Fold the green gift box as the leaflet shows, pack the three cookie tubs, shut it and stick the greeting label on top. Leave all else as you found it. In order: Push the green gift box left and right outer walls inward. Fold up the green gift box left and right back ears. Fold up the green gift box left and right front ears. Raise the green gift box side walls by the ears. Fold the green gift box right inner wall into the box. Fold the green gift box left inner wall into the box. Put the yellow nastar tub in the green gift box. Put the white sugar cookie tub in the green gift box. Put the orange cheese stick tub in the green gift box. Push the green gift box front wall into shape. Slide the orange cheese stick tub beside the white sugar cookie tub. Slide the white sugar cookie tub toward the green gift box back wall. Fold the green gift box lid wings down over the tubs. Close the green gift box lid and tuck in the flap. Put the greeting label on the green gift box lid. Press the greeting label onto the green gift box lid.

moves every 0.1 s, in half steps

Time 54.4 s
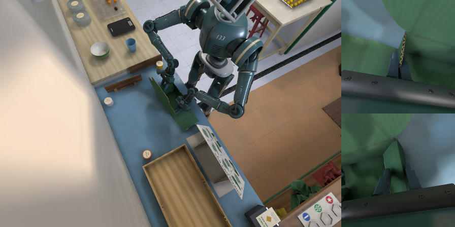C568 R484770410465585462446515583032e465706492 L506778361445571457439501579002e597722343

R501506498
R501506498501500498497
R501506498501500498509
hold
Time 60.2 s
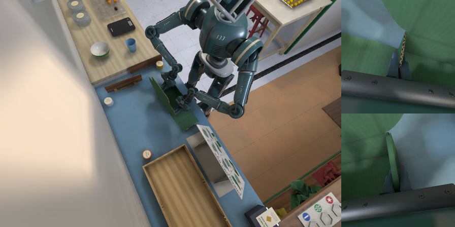C568 R481777411446577465445500584009e468712487 L506778361445571457439501579002e597722343

R488498509501498503500 L497504514498498499500
R476498519501492503500e488480530 L493504530498494499500
R462500529499486502500e483468548 L487504545500492500500
R454500534500484500500 L485504553500492500500
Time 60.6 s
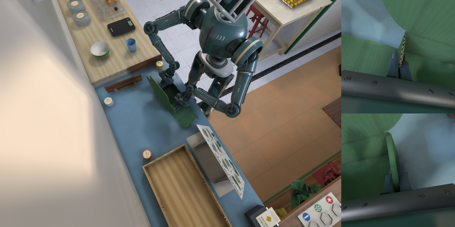C568 R476777416449577461439500579009e465708493 L505778367447572455435501576002e594725346

R453500536500484500500 L485504558499490502500
R455500537500484500500 L485504558499490502500e455526537
R462502532500486500500 L486504551499492502500e459520535
R468502526500490500500 L488504543499494502500
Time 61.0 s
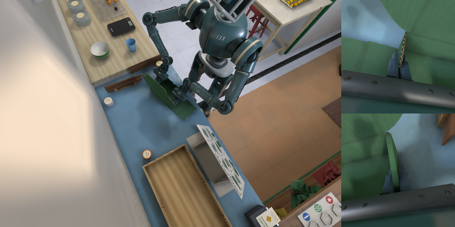C568 R467777423454577455430500572009e464702507 L502778378451572451430500571002e585730353

R481508515502494501500 L493506526
R491510504 L496508512
R498510499
hold
hold
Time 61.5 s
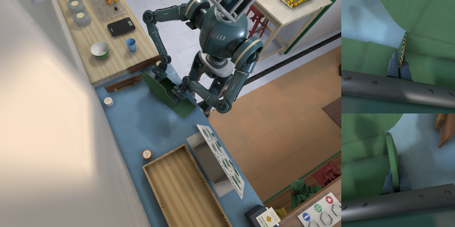C568 R466777424455577455429499570009e464700510 L502778380451572450429500570002e583731356

L498508504500500500518
R498510499
hold
hold
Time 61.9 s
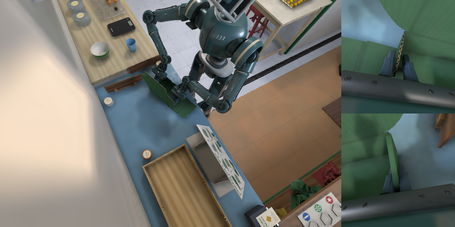C568 R466777424455577454428499570009e464701510 L502778381451572451429499570020e583731356

hold
hold
L504486500502500496500
L513448500508500489500
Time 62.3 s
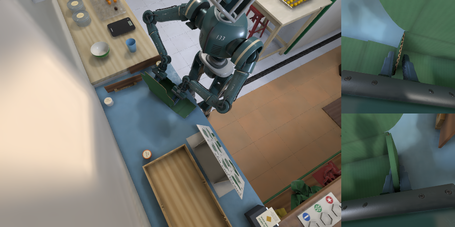C568 R466777424455577455429499570009e464701510 L503776381452574452429499570020e583731355

L517414498516500483504e493464471
L522402498519500481500
R497510501495502497500 L532406492520502479500
R496510503488502489500 L545414483522502480500
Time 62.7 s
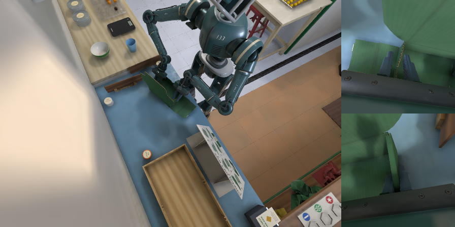C568 R466777424456577453429502570009e464700510 L509756380462585464430499571024e582724350

R496510503481502481500 L556418476524500481497
R496510503477502479500 L560420473524500481500e531446455
R495510504477502476500 L562426470524502481496e539420444
R495512504475502475500 L565432464526502482500e555412444
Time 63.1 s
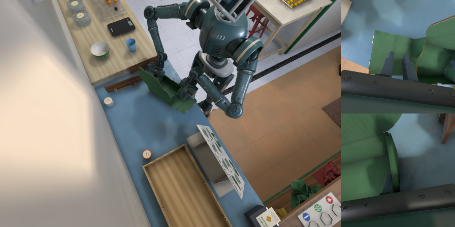C568 R465777425469574441431524568009e466699519 L522740375473594480430495571020e589713340

R495512504477502476500 L569448453529502484500e583418451
R498512504481502481500 L571468440531502485500e608438465
R498512504487502486500 L560504439533502488500e613468484
L539548457538504493500e597504502
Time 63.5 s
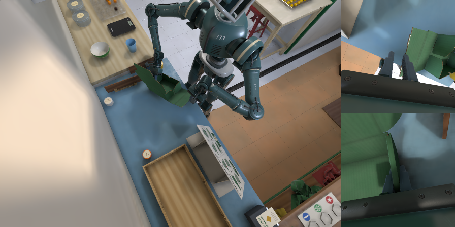C568 R464777425478570432435541564009e468699525 L535737364481598502430485570020e610700333

L512580486540506501500e568528514
L486592513537504511500
R502512501503502504500 L473578524531502519500
R502512501510502510500 L477552522526500523500
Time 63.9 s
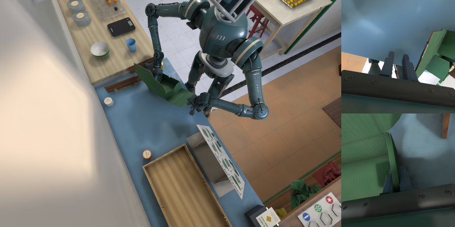C568 R464777425477570433434539564009e468699525 L532753367473592527435461565020e620707336

R503510499517502518500 L483530514523500524505
R503510499522502523500e488504464 L488520509518500521500
R503510499523502524500e487504457 L485520515514500517508
R503510499523500524500e489508453 L479524523512500511500
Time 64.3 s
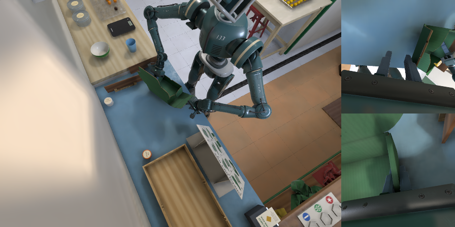C568 R465777424465575444430519569009e465699518 L530758369461583538441445559030e626710338

R503510499523500524500e492512452 L470528531508500507510
R503510499522500523500e493512453 L461532538
R502510501516500517500e496508461 L453524545
R499508502509500509500e498506483 L445510552
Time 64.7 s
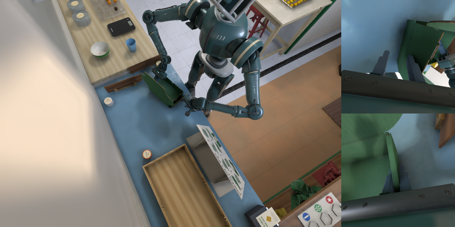C568 R466777424454577455429499571009e464700509 L521763378459582541442442558040e619716340

R499508502e500506496 L444502554
L452504547
L465510536
L472514526
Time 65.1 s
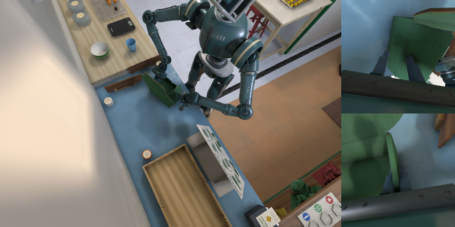C568 R466777424454577455429499571009e463700509 L513764386459582540442443558039e608722342

L478516524
L481516519
L483514518499498502500
L485516515493496501500
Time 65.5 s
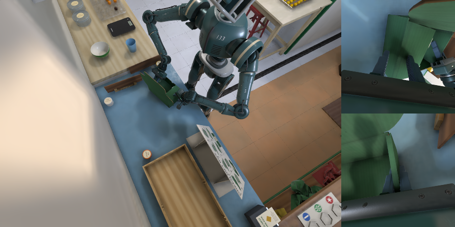C568 R465777424454577455429499571009e463700509 L509766390458582539442443558040e604724344

L488516509480492499497
L490514501463488496500
L491514495452484497495
L491516491446482498500
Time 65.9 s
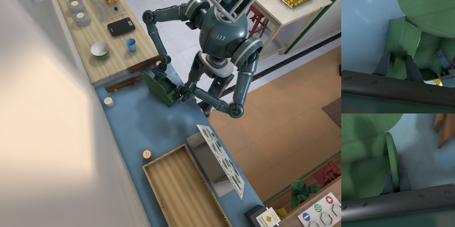C568 R465777424454577455429499571009e463700509 L507769390457590512436460565035e598726347

L491520488443484501497
L491524488441486500500e443514530
L491526488441490500500e441514534
L491528488444494499500e444514536
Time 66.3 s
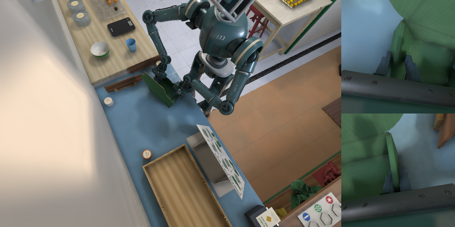C568 R465777424454577455430499571009e464700509 L506772388457586472430488571032e586729352

L494528490452496501500e458514532
L496524491468498508500
L499520493485500508497
L505514491495500504500
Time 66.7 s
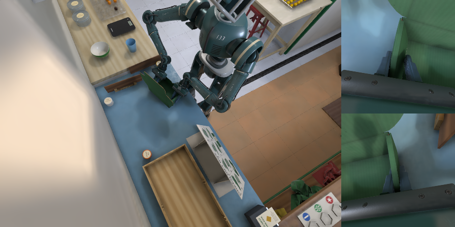C568 R465777424454577455429499571009e463700509 L505776387454576455429500571030e581731357

L507506490497500501490
L511502488
L508498489499500497490
L506494489499498497490
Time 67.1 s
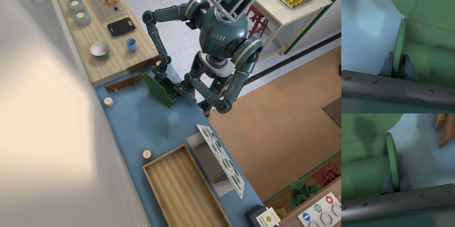C568 R466777424454577455429499571009e463700509 L506776386453576455430498571020e583731356

L504494493497498496490
L503494495497500496490
L500496496497500496492
L498496499499500497494
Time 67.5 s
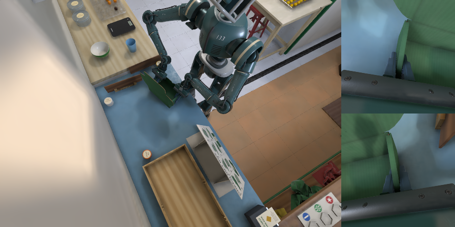C568 R466777424455577455429500571009e464700509 L507775385454576455429499571010e584731355

L497498501498498499495
L497498501500500500495
L499498502500500500495
L499498502
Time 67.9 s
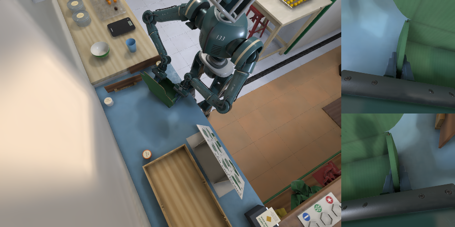C568 R466777424455577455429500571009e464700509 L507775385455576454429501571009e583731355

L499498502502500501509
L497504501
L499508502
L499512502
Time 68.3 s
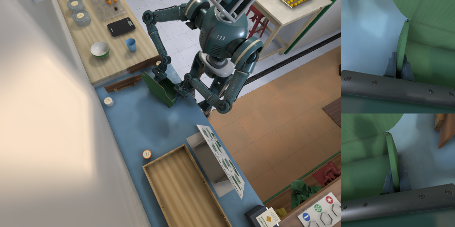C568 R465777424454577455429499571009e463700509 L507776385454576455429500571009e583731355

L499512502
L499514502
L499518502
L499522502
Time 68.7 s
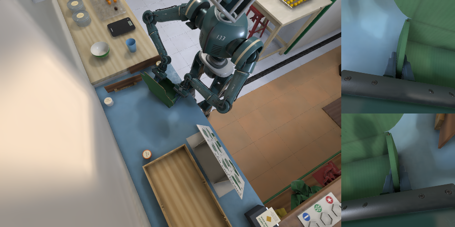C568 R465777424454577455429499571009e463700509 L507776385454576454429500571010e583732356

L499524502503500499509
L499524502
L500524500
L500522500
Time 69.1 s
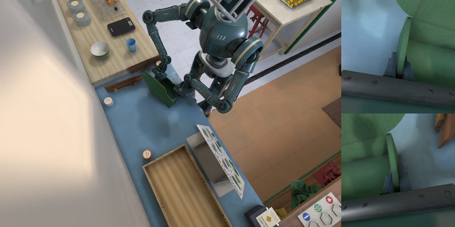C568 R466777424454577455430499571009e463700509 L507778385455577455429500570010e584732356

L500522500
hold
hold
hold
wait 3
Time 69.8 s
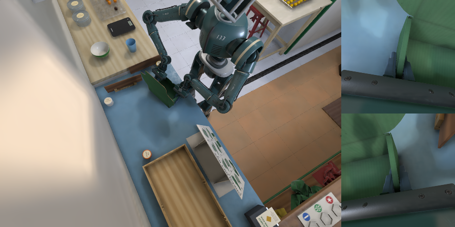C568 R466777424454577456430499571009e463700509 L507778385455578456429499570010e584732356

hold
R500504500499500502500 L498512499496502503490
R500500500499502502500 L499506497496504503500
R505498498499506502500 L496504491495508504500e505490487
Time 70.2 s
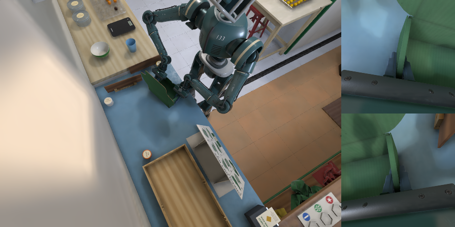C568 R466777424454577456430499571009e463700509 L507778385455578456430500571009e584732356

R509498496499512502500 L493504480495514504500
R515500492500518500500 L489504469496518503500
R519500490500520500500 L489506465497520501500
R519500490500518500500 L490506467497520501500
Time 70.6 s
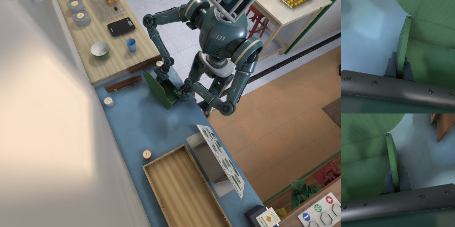C568 R469776423448576461440499580009e464704505 L505778379450577461439500579009e587728351

R517502493500516500500 L491508475499516502500
R509506496 L495510484498510504500
R504508497500504500521 L498514492498504504521
R501508498502500501500
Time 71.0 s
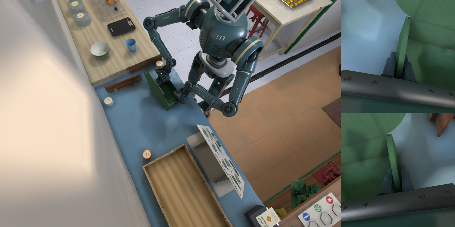C568 R470777422446576464444499583018e465706501 L504778377447577465444499583019e589725348

hold
hold
R498508499 L501516494496500500500
R492512502511500508500 L500518487486500492500
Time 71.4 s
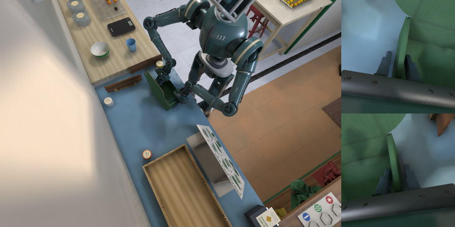C568 R470777422447577465443499582030e465706501 L504778377448577464444501583030e589725348

R488514505521500516500e500504462 L501518478477500488500
R487514502517502514500e500502466 L498518478481500492500
R491510500506502506503 L497512485492500498503
R502480496494502490500 L498486499511498501500
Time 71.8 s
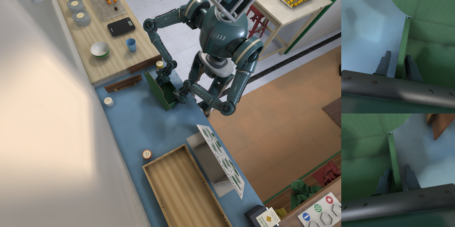C568 R470777423443577472444488582033e464705496 L504778375452577459445510583033e586725349

R512446495487502477510 L500452509523498503507e512478477
R520422501496502473500 L508422515525498495500e503464474
R524424511509502475500 L520422518520500484500e491462479
R516452509510500485500 L514452512
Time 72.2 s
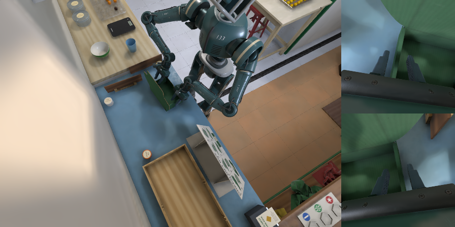C568 R473762423457586472444499583040e462697502 L506763378457586471444499583040e586719345

R504484505 L505484503504500493500
R499500502
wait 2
R500500500
hold
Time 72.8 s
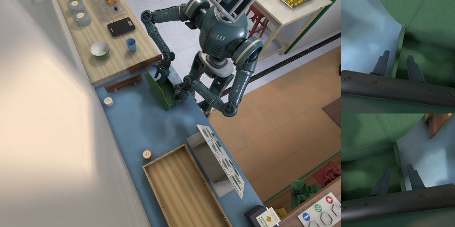C568 R474762424458587473444498583040e462696502 L506763378459587472444500583040e586718344

L501502503
hold
L500502500
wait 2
R502490522507474495507 L525488495501498498511
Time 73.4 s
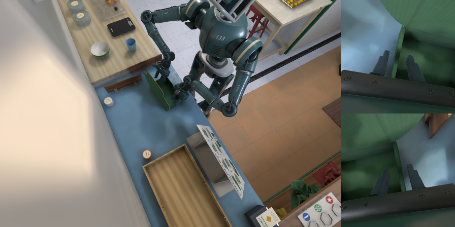C568 R474762424458587473444498583040e462696502 L506763378459587472444500583040e586718344

R505480546517450489514 L550476491502496496521
R507472558521436486500e506442582 L565470489505496496500
R507472558521436486508 L566474488505496496523
R505472557523436487500 L564474487503496495500
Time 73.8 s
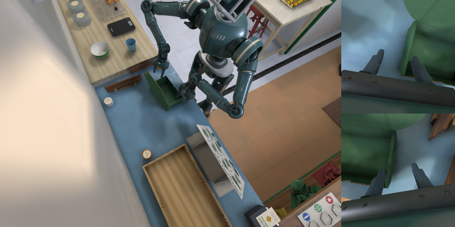C568 R475756434476593471416495553062e463686517 L518758376461588473442499581067e594715340

R506474560523436487507 L563474488503494495515
R506476560523434487500 L563472488504494493500
R504482564523434487506 L559474488503496495500
R502496572523436492500 L536484492502498496500
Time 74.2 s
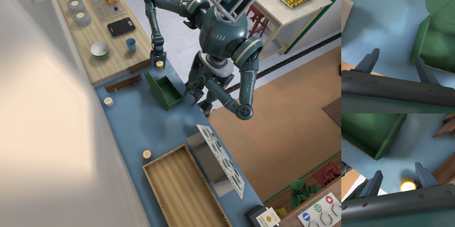C568 R476752447496598480400497509075e467680529 L531752374466590474439500579082e604711337

R501510582523436499505 L514496496
R499524586523434503500
R498532583520436504500
R500550564514452503500
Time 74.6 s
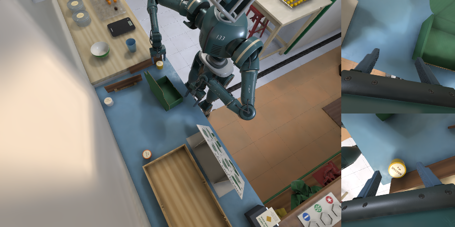C568 R476756464500600495407498464080e471681538 L533751374466591474438500579082e606711337

R499562540508472502500
R500548521506488501500e496506495
Re496498495 Le496494498
R498500499
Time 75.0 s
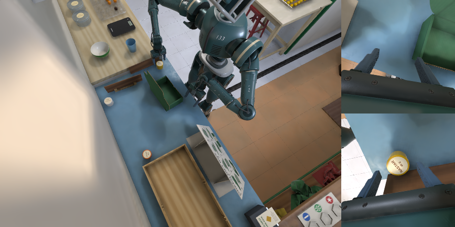C568 R476765469499600500412499452080e472682539 L533752374467591474438500579082e605710336

hold
R500500500500498500500
R501500503498490499500 L500500500
R500504504498484499500
